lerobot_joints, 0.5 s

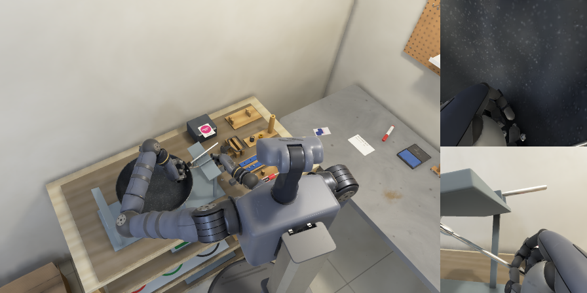R joints 1 1 -32 95 -8 -11 44, 526 83 91, 47 67 -57, 80 -6 60, 0, tips 18 41 105, 19 55 107, 7 45 63, -11 43 56, -22 42 51. L joints 43 51 -41 98 96 -97 165, 476 207 168, 19 -82 -54, 66 -30 69, 3, tips 17 -34 106, 18 -61 108, 6 -43 74, -10 -40 66, -21 -39 59. Torso joints 730. Base. Camera -417 386 1478, 58 -22 -78, -33 -94 2
{"right_j1.pos": 1.1, "right_j2.pos": 0.8, "right_j3.pos": -32.2, "right_j4.pos": 95.2, "right_j5.pos": -8.4, "right_j6.pos": -11.2, "right_j7.pos": 44.2, "right_grip.pos": 0, "right_thumb_x.pos": 17.8, "right_thumb_y.pos": 41.3, "right_thumb_z.pos": 105.2, "right_index_x.pos": 18.7, "right_index_y.pos": 55.5, "right_index_z.pos": 107.1, "right_middle_x.pos": 6.9, "right_middle_y.pos": 44.9, "right_middle_z.pos": 62.9, "right_ring_x.pos": -10.5, "right_ring_y.pos": 43.2, "right_ring_z.pos": 56.3, "right_little_x.pos": -22.1, "right_little_y.pos": 42.0, "right_little_z.pos": 51.2, "left_j1.pos": 42.5, "left_j2.pos": 51.1, "left_j3.pos": -41.0, "left_j4.pos": 97.7, "left_j5.pos": 96.2, "left_j6.pos": -97.3, "left_j7.pos": 164.7, "left_grip.pos": 3, "left_thumb_x.pos": 17.3, "left_thumb_y.pos": -33.6, "left_thumb_z.pos": 105.9, "left_index_x.pos": 18.0, "left_index_y.pos": -60.7, "left_index_z.pos": 108.1, "left_middle_x.pos": 6.4, "left_middle_y.pos": -43.2, "left_middle_z.pos": 74.0, "left_ring_x.pos": -9.9, "left_ring_y.pos": -40.3, "left_ring_z.pos": 66.1, "left_little_x.pos": -21.4, "left_little_y.pos": -39.3, "left_little_z.pos": 59.2, "t1.pos": 729.7, "forward.pos": 0.0, "left.pos": 0.0, "turn_left.pos": 0.0}

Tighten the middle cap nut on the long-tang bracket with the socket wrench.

{"right_j1.pos": -2.4, "right_j2.pos": -3.7, "right_j3.pos": -28.6, "right_j4.pos": 93.1, "right_j5.pos": -12.6, "right_j6.pos": -3.9, "right_j7.pos": 42.1, "right_grip.pos": 0, "right_thumb_x.pos": 21.0, "right_thumb_y.pos": 63.2, "right_thumb_z.pos": 91.1, "right_index_x.pos": 27.7, "right_index_y.pos": 25.6, "right_index_z.pos": 73.3, "right_middle_x.pos": 6.9, "right_middle_y.pos": 44.9, "right_middle_z.pos": 62.9, "right_ring_x.pos": -9.9, "right_ring_y.pos": 42.5, "right_ring_z.pos": 55.8, "right_little_x.pos": -21.7, "right_little_y.pos": 42.1, "right_little_z.pos": 51.2, "left_j1.pos": 42.4, "left_j2.pos": 51.9, "left_j3.pos": -41.4, "left_j4.pos": 100.8, "left_j5.pos": 92.7, "left_j6.pos": -95.9, "left_j7.pos": 161.8, "left_grip.pos": 6, "left_thumb_x.pos": 17.4, "left_thumb_y.pos": -32.3, "left_thumb_z.pos": 106.9, "left_index_x.pos": 18.2, "left_index_y.pos": -61.0, "left_index_z.pos": 107.9, "left_middle_x.pos": 6.3, "left_middle_y.pos": -43.4, "left_middle_z.pos": 73.7, "left_ring_x.pos": -9.9, "left_ring_y.pos": -40.5, "left_ring_z.pos": 65.8, "left_little_x.pos": -21.3, "left_little_y.pos": -39.4, "left_little_z.pos": 59.5, "t1.pos": 729.7, "forward.pos": 0.0, "left.pos": -0.1, "turn_left.pos": 0.0}
